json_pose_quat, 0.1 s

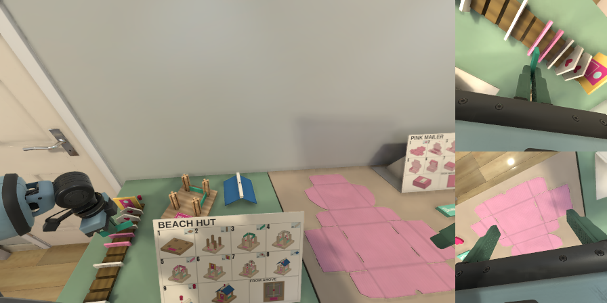R 324 -468 333, 1 -1 -100, 1 100 -1, 110. L 366 415 143, 0 0 -100, 85 53 0, 5. Base. Head 5 38. Camera 157 8 662, 79 7 -61, 9 -100 0
{"right": {"position": [0.324, -0.468, 0.333], "rotation": [0.004, 0.004, 1.000, -0.003], "gripper": 0.110}, "left": {"position": [0.366, 0.415, 0.143], "rotation": [0.001, 0.487, 0.874, -0.001], "gripper": 0.005}, "base": [0.000, 0.000, 0.000], "head": [0.088, 0.662]}

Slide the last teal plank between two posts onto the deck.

{"left": {"position": [0.407, 0.386, 0.154], "rotation": [0.001, 0.421, 0.907, -0.001], "gripper": 0.000}}
